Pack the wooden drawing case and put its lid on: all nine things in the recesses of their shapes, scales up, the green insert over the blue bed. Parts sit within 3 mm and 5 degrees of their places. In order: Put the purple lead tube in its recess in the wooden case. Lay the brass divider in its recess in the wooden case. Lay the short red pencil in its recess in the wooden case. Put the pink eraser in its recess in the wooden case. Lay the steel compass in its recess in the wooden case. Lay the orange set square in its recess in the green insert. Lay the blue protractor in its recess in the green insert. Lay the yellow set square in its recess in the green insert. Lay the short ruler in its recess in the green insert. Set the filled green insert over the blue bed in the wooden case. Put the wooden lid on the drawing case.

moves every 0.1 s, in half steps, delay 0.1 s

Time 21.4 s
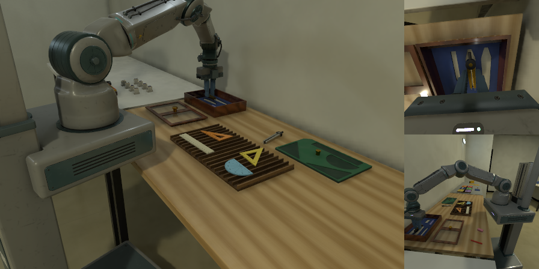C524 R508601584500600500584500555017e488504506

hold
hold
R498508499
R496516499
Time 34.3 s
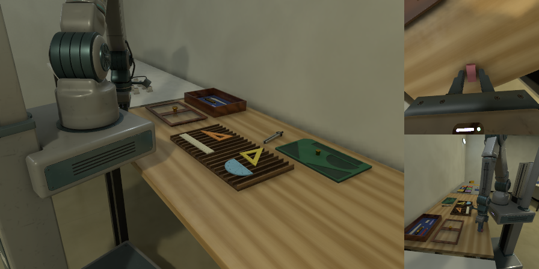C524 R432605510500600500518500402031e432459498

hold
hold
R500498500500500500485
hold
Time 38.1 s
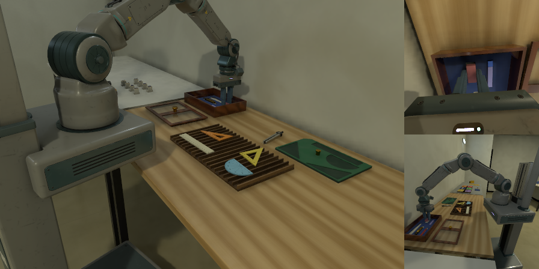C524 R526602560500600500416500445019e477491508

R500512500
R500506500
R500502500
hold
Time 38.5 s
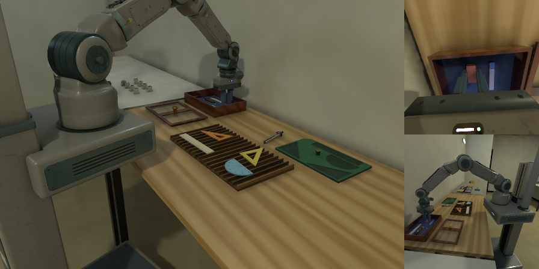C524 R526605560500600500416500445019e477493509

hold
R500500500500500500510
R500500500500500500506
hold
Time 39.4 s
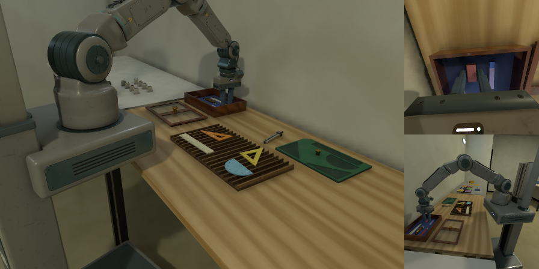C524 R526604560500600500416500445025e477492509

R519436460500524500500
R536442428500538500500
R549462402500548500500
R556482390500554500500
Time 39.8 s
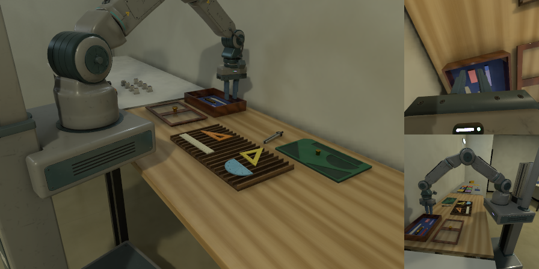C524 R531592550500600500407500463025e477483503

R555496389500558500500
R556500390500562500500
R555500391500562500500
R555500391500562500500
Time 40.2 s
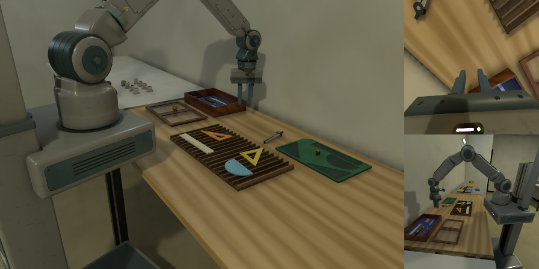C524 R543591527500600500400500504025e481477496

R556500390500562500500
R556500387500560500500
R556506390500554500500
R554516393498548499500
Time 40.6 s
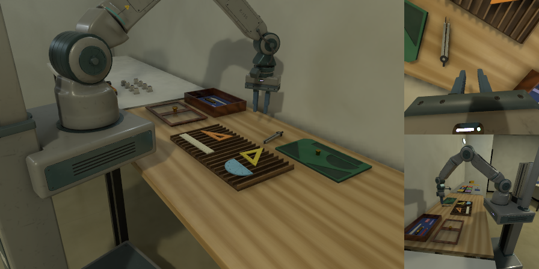C524 R554591505500600501411500545025e487476489

R545530412497538500500
R529540443500526500500
R511540475500512500500
R504528493500504500500
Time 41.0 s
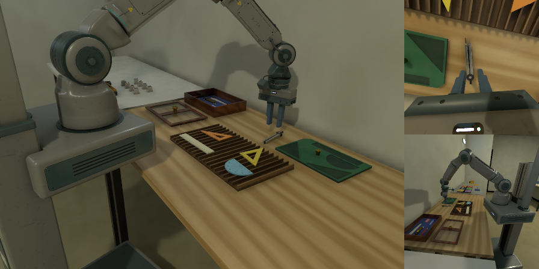C524 R562597489500600500424500566025e495480484

R500514500
hold
hold
hold
R501510498500502500503
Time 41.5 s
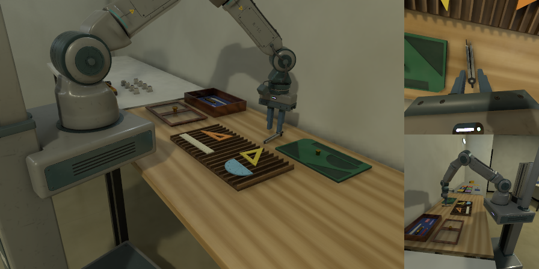C524 R562600489500600500425500566025e497482484

R501522496500504500500
R501526496
R501522498
R502516501
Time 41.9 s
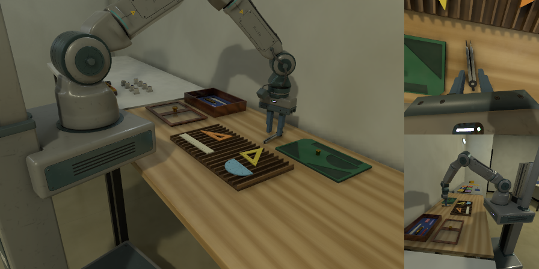C524 R562604488500600500426500567028e498484484

R500514500
R500508500
hold
hold
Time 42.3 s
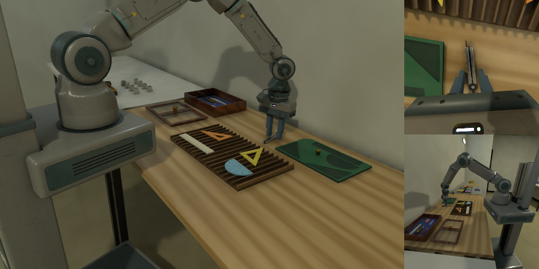C524 R562606488500600500426500567028e499486484

R500500500500500500484
hold
hold
hold
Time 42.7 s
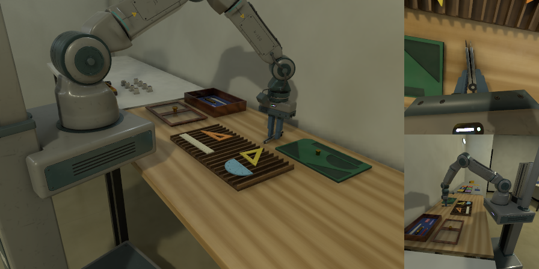C524 R563607488500600500426500567016e499486484

R500498500
R500492500500500500495
R499480502500498500500
R496456507500494500500
R491434519500488500500
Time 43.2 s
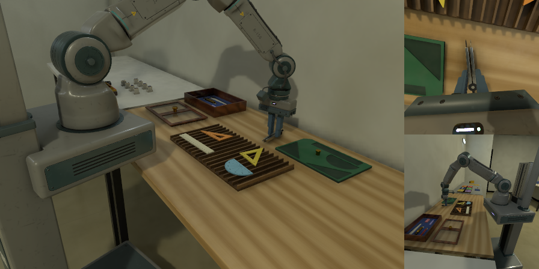C524 R562605488500600500426500567016e499485484

R478426550500478500500e459452504
R462436583500468500500e453460517
R449462610499462502500e453478533
R444486619500458500500
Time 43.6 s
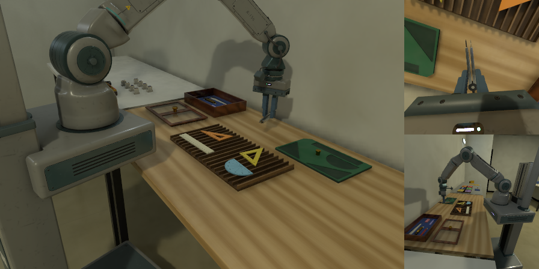C524 R557590500500600500415500553016e491477485

R444498621500456500500
R446500620500454500500
R446500620500452500500
R447500621500450500500
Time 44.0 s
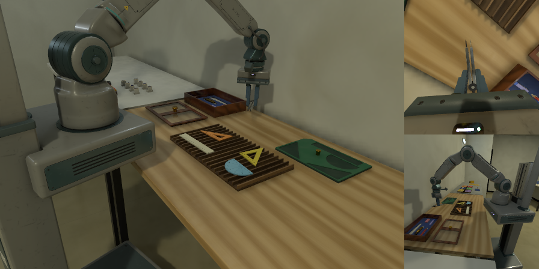C524 R546590525500600500403500524016e483477494

R447500618500450500500
R446500620500450500500
R446500620502450501500
R447500621502452501500
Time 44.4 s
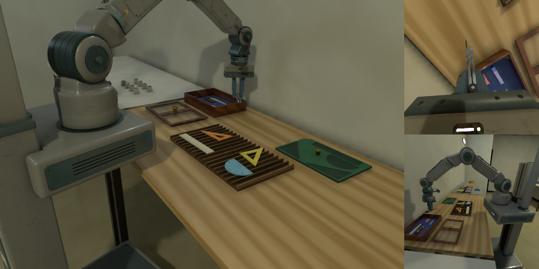C524 R534590550500600499401500488016e477482503

R446500620500456500500
R446504620501458498500
R447520616501462498500
R456538602500468500500
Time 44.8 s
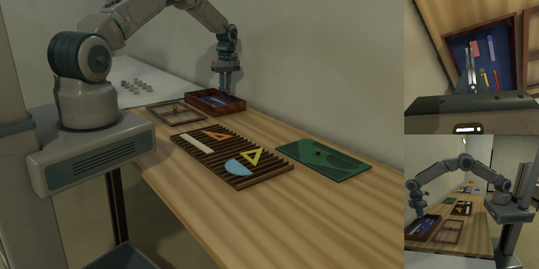C524 R523590574500600500409500458016e473492511

R469550569502478501500
R485548535502488501500
R496534510503494500500
R502522501
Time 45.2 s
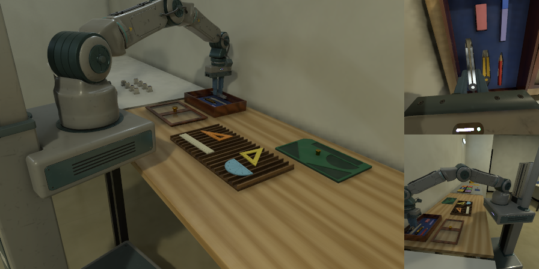C524 R517600586500600500416499446016e472508518

hold
R501502498
hold
hold
R500508500
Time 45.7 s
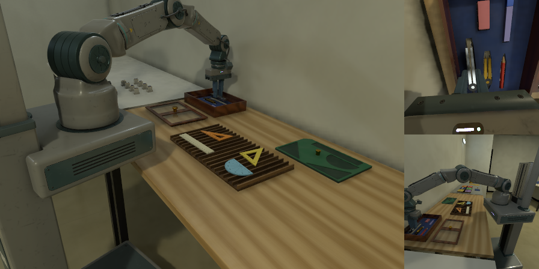C524 R518602586500600500416500445016e472510518

R498514499
R498518499
R500512500
hold
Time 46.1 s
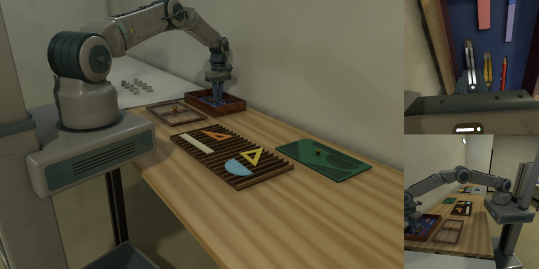C524 R517604586500600500416500445016e473511518

R500502500500502500500
R500500500
hold
R500500500500500500510
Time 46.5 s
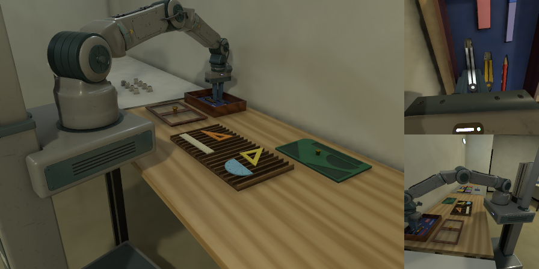C524 R517605586500600500416500446016e473512518

R500500500500500500506
R500498500
R500492500
R500482497
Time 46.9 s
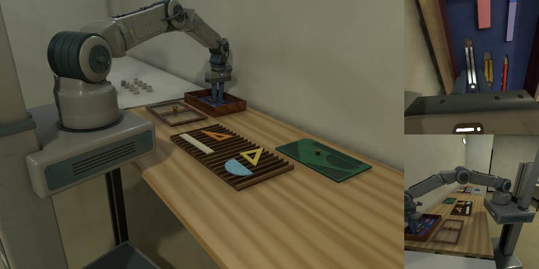C524 R517605586500600500416500446022e473512518

R501462490500496500500
R501444477500494500500
R502440443500490500500
R499450406500486500500
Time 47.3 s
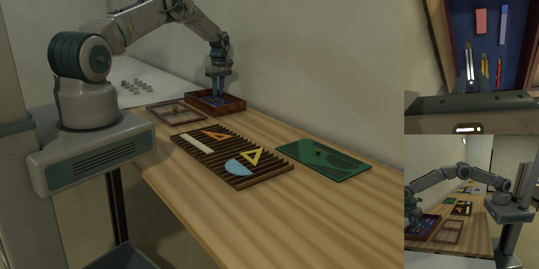C524 R518597584500600501418500443022e472505517

R499470382499482502500
R499486374499482502500
R500500372499480502500
R500502372500478500500e516428437
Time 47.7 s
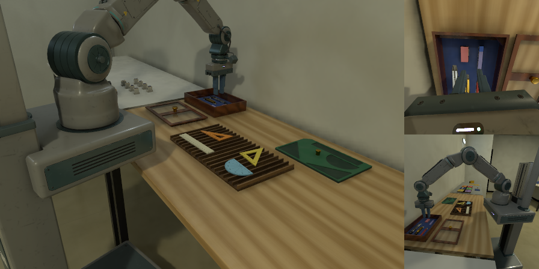C524 R518591560500600501425500434022e471483507

R500502372499476502500e518436434
R500500372499476502500e518444434
R500500372499476502500e517450435
R500500372497476500500e515454434
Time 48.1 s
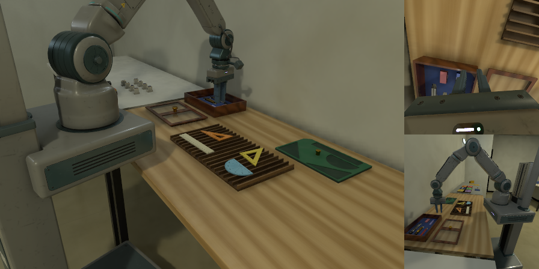C524 R518591534500600501437501422022e474469494

R500500372497476500500
R499502374500478500500
R500500372500480500500
R502500374499482502500
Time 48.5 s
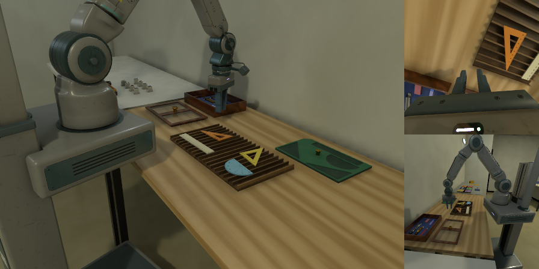C524 R518591508500600501451501413022e477460480

R500504378499484502500
R500510388499486502500
R499516414500490500500
R501522445500494500500
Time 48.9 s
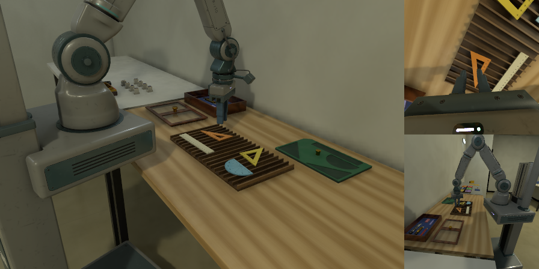C524 R518592484500600500461500408022e481456466

R501522474
R501518493
hold
hold
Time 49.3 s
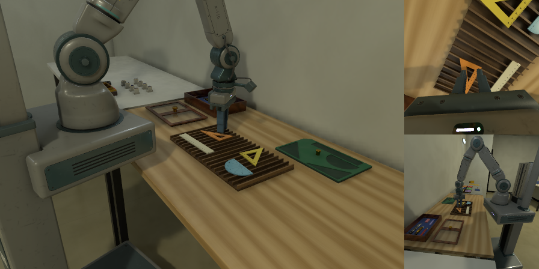C524 R518596479500600500462500407022e485457463

hold
hold
R500500500500500500540
R500502500
R500506500
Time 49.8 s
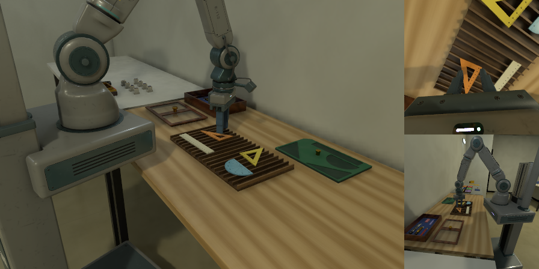C524 R518596479500600500462500407051e485457463

R500508500
R500512500
R501516498
R501522498
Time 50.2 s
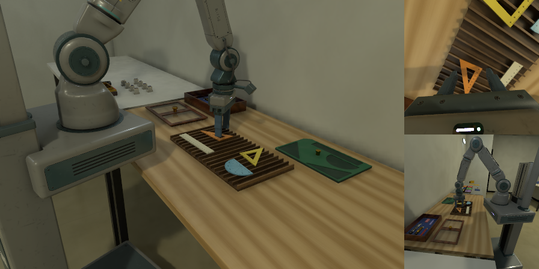C524 R518598479500600500462500407062e486458464

R500522500
R499518502
R500514500
R500508500
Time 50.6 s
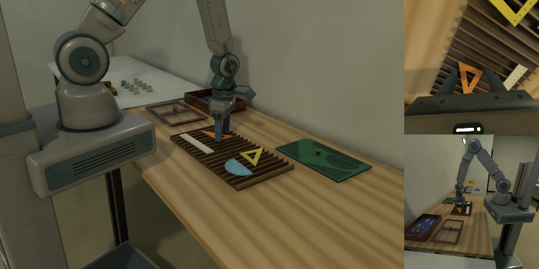C524 R518602479500600500462500407062e489461465

hold
hold
hold
R500500500500500500486
hold
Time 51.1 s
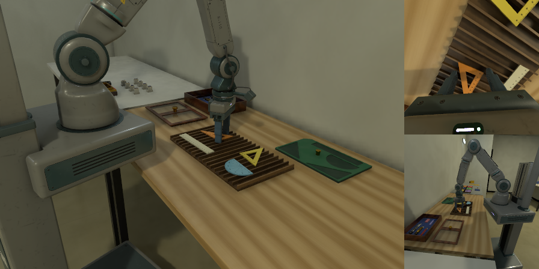C524 R518603479500600500462500407062e490462466

hold
hold
R500498500
R500492500500500500497
R503484497
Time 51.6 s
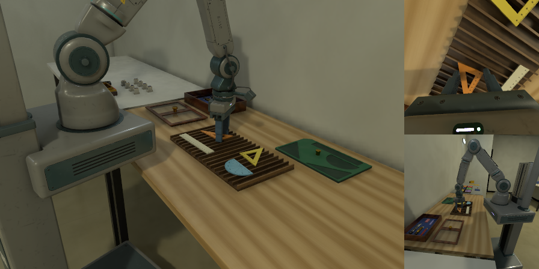C524 R518603479500600500462500407051e490462465

R520472486
R543464469
R575472448500502500500
R598484434500504500500
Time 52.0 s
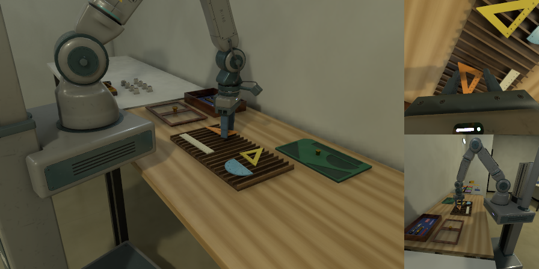C524 R524597475500600500462500407051e488459462

R610494426
R611498422500504500500
R611500422e550536446
R611500425498504499500e549542447
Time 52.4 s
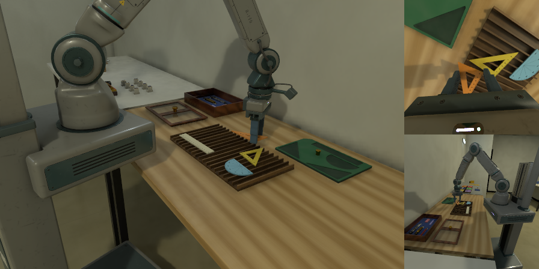C524 R546596460500600500460500409051e497463451

R611500425498504499500e548546451
R610500423500504500500
R610500423500504500500
R611500425
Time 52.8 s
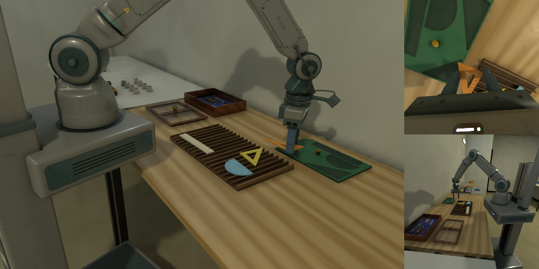C524 R569596445499600500457500410051e506472441

R609506428500504497500
R600514431
R575526448
R545534470
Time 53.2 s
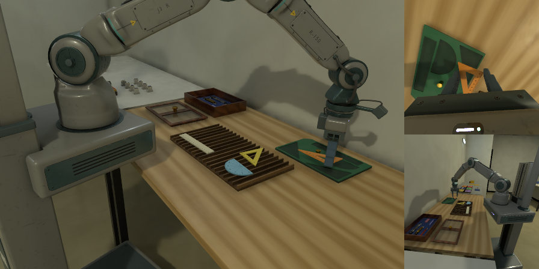C524 R590598430500600500455500411051e516487433

R519530490
R507518498
hold
R500502500
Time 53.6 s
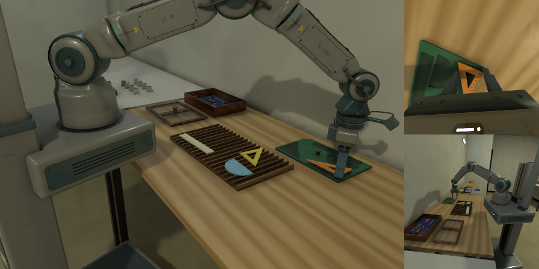C524 R594604428500600500455500410051e520496431

hold
hold
R499504502500502500500
R499508502502504501500
R499512502
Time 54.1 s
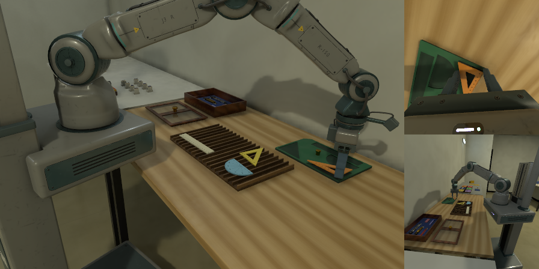C524 R594604428500600500455500411051e520496431

R500508500
hold
R500500500
hold
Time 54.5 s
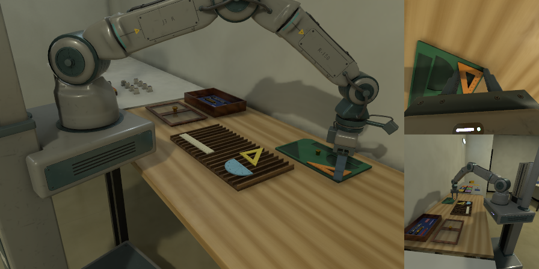C524 R594606428500600501454501411051e520497431

hold
R499500502500500500514
hold
R500500500
hold
R498496499
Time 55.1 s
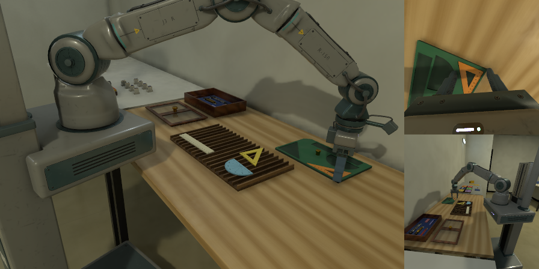C524 R594606428500600501454501411065e520497431

R500490500
R494474500500502500500
R486454501500506500500
R458444503500512500500
